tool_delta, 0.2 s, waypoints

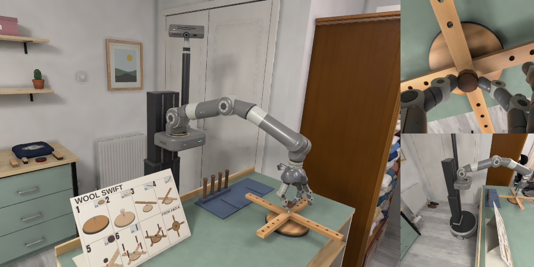R 443 591 1072, 0 100 0, 92 0 39, 29, tips 0 -27 175, 30 95 176, 0 26 178, -30 95 176. Base. Camera 710, 1 25 97, 100 -4 0

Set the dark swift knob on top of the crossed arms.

R498497508500500501486t500519493i500500500m500471488r500501500 B500500500
